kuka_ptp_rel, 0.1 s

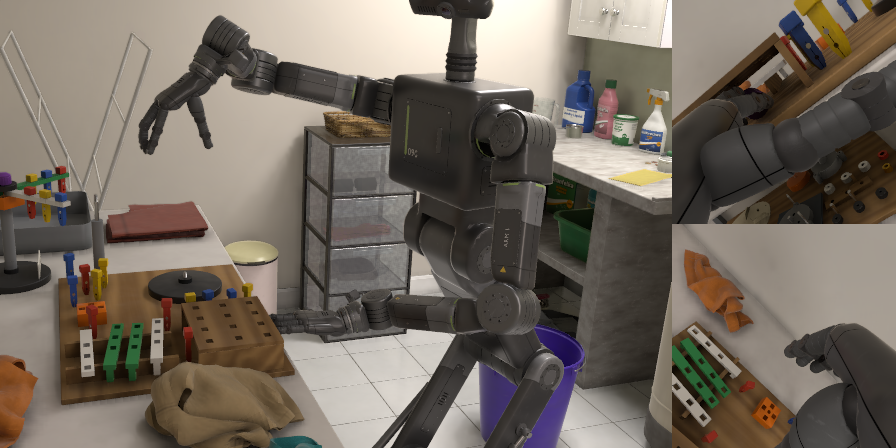R joints 102 26 -79 81 -112 86 -126, 582 -102 1214, 0 0 -100, 100 0 0, 96, tips 15 -12 123, 21 106 124, 4 106 125, -13 107 122, -28 104 102. L joints 14 20 -74 91 -62 -52 95, 387 -26 767, 58 -17 -79, -76 23 -61, 96, tips 123 -19 42, 27 -131 110, 3 -158 97, -12 -130 111, -38 -123 85. Torso joints 369. Base. Camera 1096 1316 1542, -50 -81 -30, -86 51 4

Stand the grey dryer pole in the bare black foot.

L: PTP_REL {A1 -0.47, A2 0.34, A3 -0.07, A4 0.30, A5 -1.01, A6 -0.04, A7 1.06}
L: GRIP(95.5)
